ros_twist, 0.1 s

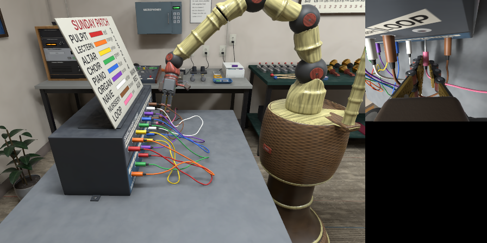R 694 -107 63, 31 42 -85, -27 -82 -51, 12. Base. Camera 897 823 494, -27 -87 -42, -95 30 -1

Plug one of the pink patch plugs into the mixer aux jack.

twist: {linear: {x: 0.057, y: -0.024, z: 0.001}, angular: {x: 0.00, y: 0.00, z: 0.00}}
gripper: {position: 0.000}
cmd_vel: {linear: {x: 0.000, y: 0.000}, angular: {z: 0.00}}
